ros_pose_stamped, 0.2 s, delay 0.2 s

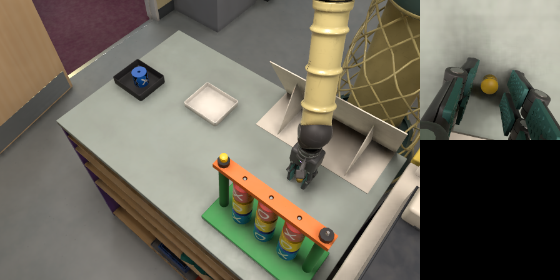R 786 -127 26, 0 0 -100, -18 -98 0, 38. Camera 1402 -37 1045, -48 -32 -82, -52 85 -3
pose: {position: {x: 0.7864, y: -0.1265, z: 0.0264}, orientation: {x: -0.996, y: 0.089, z: 0.002, w: 0.001}}
gripper: {position: 0.0377}

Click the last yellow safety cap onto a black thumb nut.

pose: {position: {x: 0.7863, y: -0.1262, z: 0.0199}, orientation: {x: -0.996, y: 0.089, z: 0.000, w: 0.001}}
